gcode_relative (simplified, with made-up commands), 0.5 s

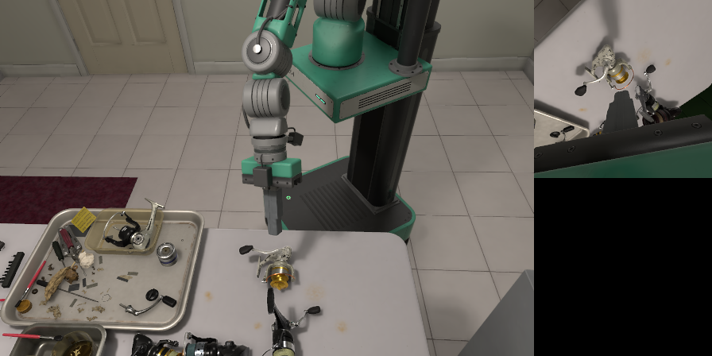R 480 417 138, 21 46 -86, -61 75 25, 0. Camera 679 859 778, -28 -64 -71, -89 45 -6

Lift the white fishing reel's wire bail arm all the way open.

G91 G1 X8.8 Y21.5 Z-30.2 A-7.1 B-9.2 C15.1 S0.0
